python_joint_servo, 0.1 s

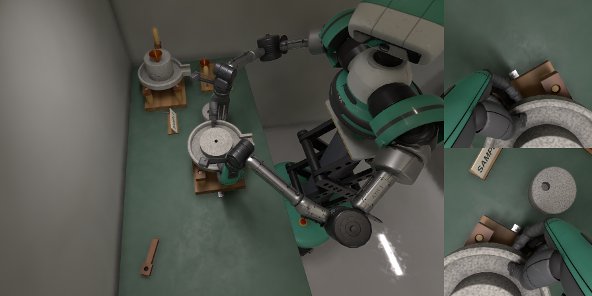R joints 63 34 -53 98 60 -100 145, 539 -88 172, 17 66 -73, 2 -75 -66, 14, tips 16 39 123, 22 68 125, 4 67 125, -12 66 122, -27 64 110. L joints 62 40 -56 98 68 -88 144, 541 95 158, 18 -76 -63, -1 -64 77, 14, tips 15 -41 123, 20 -70 125, 4 -69 125, -13 -68 121, -27 -66 109. Torso joints 258. Base. Camera 595 563 976, -8 -55 -83, -99 14 0
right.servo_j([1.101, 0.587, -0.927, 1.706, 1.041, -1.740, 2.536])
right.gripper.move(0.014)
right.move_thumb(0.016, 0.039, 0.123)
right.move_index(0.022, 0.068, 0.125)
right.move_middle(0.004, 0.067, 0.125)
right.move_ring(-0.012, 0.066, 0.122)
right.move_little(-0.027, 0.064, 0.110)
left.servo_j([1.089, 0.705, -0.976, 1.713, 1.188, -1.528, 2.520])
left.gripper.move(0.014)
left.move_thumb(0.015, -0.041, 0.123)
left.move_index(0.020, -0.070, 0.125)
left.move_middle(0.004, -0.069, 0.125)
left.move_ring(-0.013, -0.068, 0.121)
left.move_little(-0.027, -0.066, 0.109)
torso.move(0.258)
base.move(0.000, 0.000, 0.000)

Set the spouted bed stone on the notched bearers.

right.servo_j([1.091, 0.595, -0.923, 1.713, 1.041, -1.732, 2.530])
right.gripper.move(0.000)
right.move_thumb(0.019, 0.069, 0.107)
right.move_index(0.020, 0.042, 0.115)
right.move_middle(0.005, 0.050, 0.117)
right.move_ring(-0.012, 0.058, 0.119)
left.servo_j([1.079, 0.714, -0.975, 1.727, 1.184, -1.523, 2.528])
left.gripper.move(0.000)
left.move_thumb(0.017, -0.071, 0.107)
left.move_index(0.020, -0.044, 0.116)
left.move_middle(0.005, -0.053, 0.119)
left.move_ring(-0.012, -0.059, 0.119)
